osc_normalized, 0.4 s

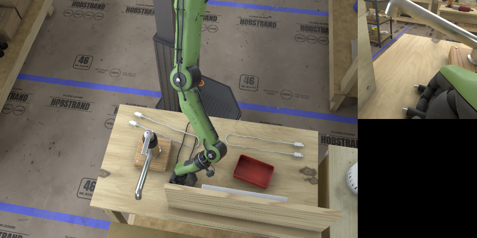R 265 -654 -4, 12 -44 -89, -96 -27 0, 2, tips 18 34 107, 18 58 108, 6 43 74, -10 40 66. Base. Camera 524 -1043 1393, -26 41 -88, 88 48 -4

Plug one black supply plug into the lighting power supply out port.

[0.000, 0.000, 0.000, 0.000, 0.000, 0.000, 1.00, 0.000, 0.010, -0.014, 0.001, 0.000, -0.010, 0.001, -0.001, -0.028, 0.000, 0.000, -0.022, 0.000, 0.000, 0.000]
